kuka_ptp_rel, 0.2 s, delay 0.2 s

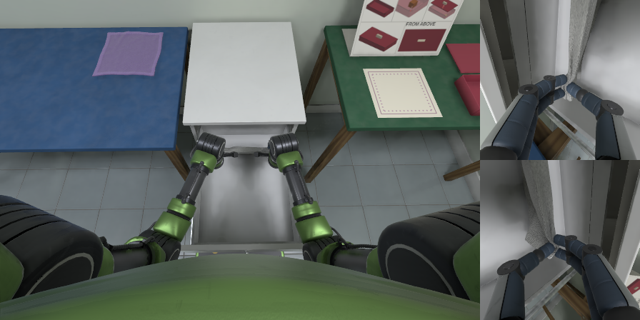R joints -13 -4 96 0 -88 13, 529 -135 721, 68 2 -73, 73 0 68, 0, tips 0 -17 142, 12 -2 146, -12 -3 144. L joints -21 -2 94 -2 -89 21, 526 95 721, 68 2 -73, -73 0 -68, 0, tips 0 18 143, 12 2 146, -12 2 145. Torso joints 595. Base. Head 0 66. Camera 92 0 1577, 40 0 -91, 0 -100 0

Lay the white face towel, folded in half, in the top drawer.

R: PTP_REL {A1 0.00, A2 -0.59, A3 0.00, A4 0.00, A5 0.59, A6 0.00}
L: PTP_REL {A1 -0.19, A2 -0.42, A3 0.11, A4 0.10, A5 0.02, A6 0.21}
